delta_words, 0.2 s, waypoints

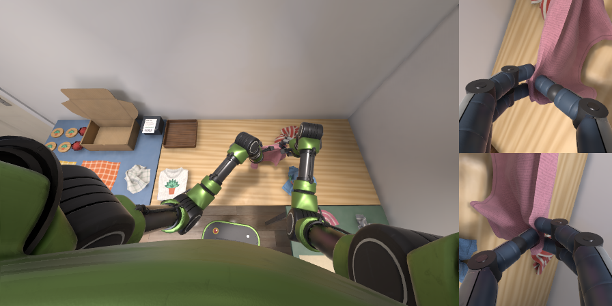R 281 787 436, -23 83 52, -29 -56 77, 0, tips 0 -4 144, 12 7 148, -12 10 145. L 154 789 428, 30 72 63, 29 56 -77, 1, tips 0 8 144, 12 -9 148, -12 -12 146. Base. Head 9 63. Camera 1024, 0 89 45, 100 0 0

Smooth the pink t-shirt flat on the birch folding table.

R right 1 up 16 tipaway 3t500527482i500473484m500482491 L up 16 near 1 tipaway 3 tipleft 1 close 1t500471482i500527485m500522489 B500500500
